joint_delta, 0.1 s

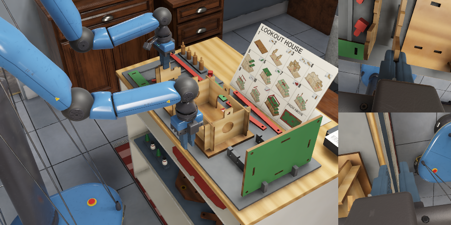R joints -12 24 72 0 -96 69, 571 -115 146, 0 0 -100, -84 -54 0, 17. L joints 19 11 91 0 -102 15, 479 355 145, 0 0 -100, 56 -83 0, 5. Torso joints 820. Base. Camera 578 -1037 1063, -5 76 -65, 100 3 -5

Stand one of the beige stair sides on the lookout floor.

R500500500500500500500 L486497516503493600495 B500500500
